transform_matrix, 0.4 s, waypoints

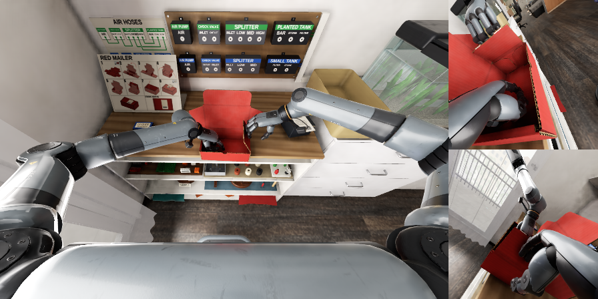R 550 -143 917, 2 22 -98, 9 97 22, 43, tips 17 14 124, 26 73 125, 6 72 124, -15 74 121. L 546 66 818, -3 8 -100, -29 95 8, 0, tips 36 -77 94, 30 -110 121, 6 -40 65, -13 -38 59. Base. Head 0 55. Camera 119 -2 1424, 57 0 -82, 0 -100 0
right matrix: -0.995 0.093 0.022 0.550 0.095 0.972 0.217 -0.143 -0.001 0.218 -0.976 0.917; gripper: 0.043; thumb: 0.017 0.014 0.124; index: 0.026 0.073 0.125; middle: 0.006 0.072 0.124; ring: -0.015 0.074 0.121
left matrix: -0.957 -0.290 -0.025 0.546 -0.291 0.953 0.080 0.066 0.001 0.084 -0.997 0.818; gripper: 0.000; thumb: 0.036 -0.077 0.094; index: 0.030 -0.110 0.121; middle: 0.006 -0.040 0.065; ring: -0.013 -0.038 0.059
base: 0.000 0.000 0.000
head: -0.002 0.961

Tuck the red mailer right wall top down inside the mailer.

right matrix: -0.995 0.095 0.019 0.552 0.096 0.980 0.173 -0.125 -0.002 0.174 -0.985 0.902; gripper: 0.001; thumb: 0.019 0.048 0.115; index: 0.025 0.054 0.120; middle: 0.006 0.063 0.121; ring: -0.015 0.072 0.121
left matrix: -0.958 -0.284 -0.046 0.543 -0.288 0.947 0.140 0.075 0.003 0.148 -0.989 0.803; thumb: 0.036 -0.078 0.095; index: 0.028 -0.089 0.125
base: 0.000 0.000 0.001
